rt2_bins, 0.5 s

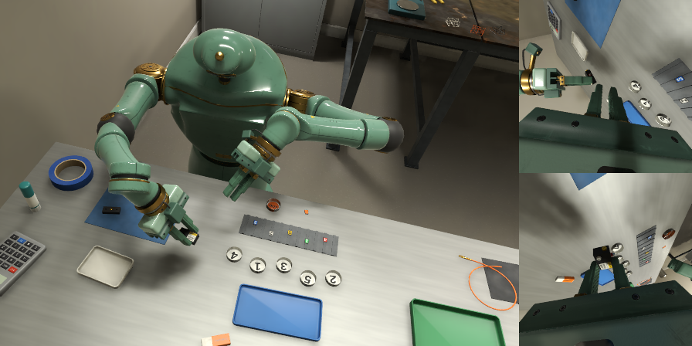R 718 17 106, -5 54 -84, -95 25 21, 24. L 605 93 141, 60 -48 -65, -10 75 -65, 13. Camera 1233 167 908, -68 -2 -73, -14 99 10

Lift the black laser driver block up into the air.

0 131 126 152 134 157 81 222 154 95 137 90 91 152 225
